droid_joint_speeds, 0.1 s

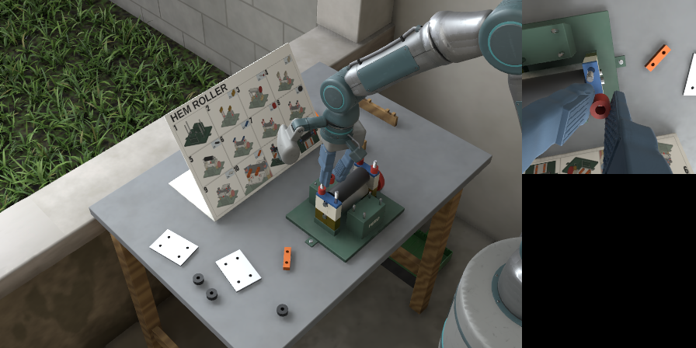R joints -14 20 116 6 41 30, 494 137 199, 5 8 -100, 34 94 9, 16. Torso joints 193. Base. Camera -177 817 1189, 56 -42 -72, -62 -78 -3

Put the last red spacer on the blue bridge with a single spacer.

[0.01, -0.01, 0.06, 0.01, -0.05, -0.02, 1.00, 0.000, 0.000, 0.000, 0.00]
